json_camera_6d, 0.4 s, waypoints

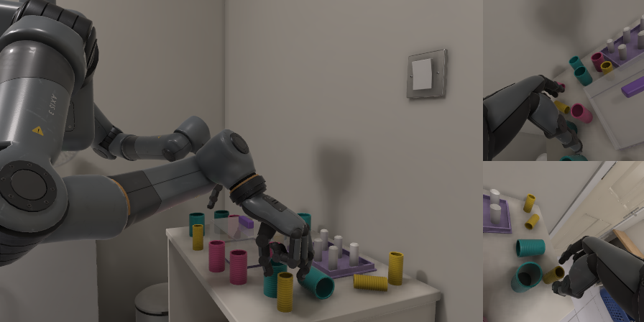R 73 186 631, -1 99 10, 91 5 -40, 23, tips 17 19 124, 26 73 125, 6 43 75, -13 40 67. L -31 115 1037, -1 99 10, -87 4 -49, 96, tips 17 13 122, 29 -106 124, 6 -107 125, -18 -107 121. Camera 319, 1 -99 -10
{"right": {"position": [0.073, 0.186, 0.631], "rotation": [0.404, -0.092, 0.910, 0.915, 0.051, -0.401], "gripper": 0.023, "thumb": [0.017, 0.019, 0.124], "index": [0.026, 0.073, 0.125], "middle": [0.006, 0.043, 0.075], "ring": [-0.013, 0.040, 0.067]}, "left": {"position": [-0.031, 0.115, 1.037], "rotation": [0.493, 0.094, -0.865, -0.870, 0.045, -0.491], "gripper": 0.096, "thumb": [0.017, 0.013, 0.122], "index": [0.029, -0.106, 0.124], "middle": [0.006, -0.107, 0.125], "ring": [-0.018, -0.107, 0.121]}}

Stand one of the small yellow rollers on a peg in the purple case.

{"right": {"position": [0.075, 0.198, 0.633], "rotation": [0.404, -0.093, 0.910, 0.915, 0.051, -0.401], "gripper": 0.013, "thumb": [0.017, 0.025, 0.124], "index": [0.026, 0.064, 0.125], "middle": [0.006, 0.043, 0.074], "ring": [-0.013, 0.041, 0.067]}, "left": {"position": [-0.031, 0.115, 1.037], "rotation": [0.493, 0.094, -0.865, -0.870, 0.045, -0.491], "gripper": 0.096, "thumb": [0.017, 0.013, 0.122], "index": [0.029, -0.106, 0.124], "middle": [0.006, -0.107, 0.125], "ring": [-0.018, -0.107, 0.121]}}
